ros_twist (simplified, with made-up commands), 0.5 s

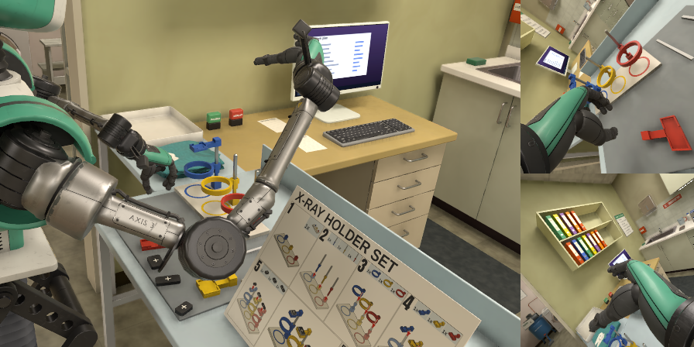R 559 -81 1354, -13 98 -16, 94 18 28, 96, tips 15 -12 123, 21 106 124, 4 106 125, -13 107 122, -28 104 102. L 387 157 953, 6 20 -98, -99 -7 -7, 34, tips 14 -22 125, 23 -71 126, 6 -71 126, -10 -41 66, -21 -39 60. Base. Camera -86 -959 1614, 52 73 -45, 84 -54 8

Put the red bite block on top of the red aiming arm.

right_twist: {linear: {x: 0.000, y: 0.000, z: 0.000}, angular: {x: 0.00, y: 0.00, z: 0.00}}
right_gripper: {position: 0.096}
right_thumb: {thumb_x: 0.000, thumb_y: 0.000, thumb_z: 0.000}
right_index: {index_x: 0.000, index_y: 0.000, index_z: 0.000}
right_middle: {middle_x: 0.000, middle_y: 0.000, middle_z: 0.000}
right_ring: {ring_x: 0.000, ring_y: 0.000, ring_z: 0.000}
right_little: {little_x: 0.000, little_y: 0.000, little_z: 0.000}
left_twist: {linear: {x: -0.060, y: -0.024, z: -0.100}, angular: {x: 0.13, y: 0.12, z: -0.51}}
left_gripper: {position: 0.034}
left_thumb: {thumb_x: 0.000, thumb_y: 0.000, thumb_z: 0.000}
left_index: {index_x: 0.000, index_y: 0.000, index_z: 0.000}
left_middle: {middle_x: 0.000, middle_y: 0.000, middle_z: 0.000}
left_ring: {ring_x: 0.000, ring_y: 0.000, ring_z: 0.000}
left_little: {little_x: 0.000, little_y: 0.000, little_z: 0.000}
cmd_vel: {linear: {x: 0.000, y: 0.000}, angular: {z: 0.000}}
